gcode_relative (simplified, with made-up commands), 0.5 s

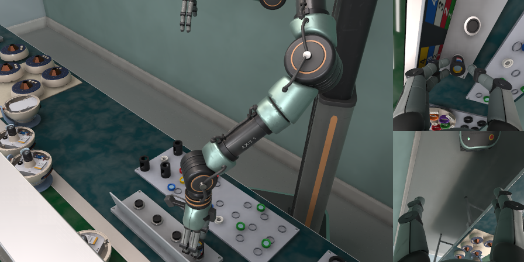R 432 -237 266, 0 0 -100, 0 100 0, 126, tips 0 -75 146, 12 74 147, -12 74 147. L 203 597 56, 0 -1 -100, -22 -98 1, 34, tips 0 26 145, 12 -25 146, -12 -25 147. Base. Camera 61 1229 893, 18 -77 -61, -97 -23 1

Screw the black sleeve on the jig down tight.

T2 G91 G1 X1.7 Y1.5 Z-0.6 A0.5 B0.2 C62.6 S33.9
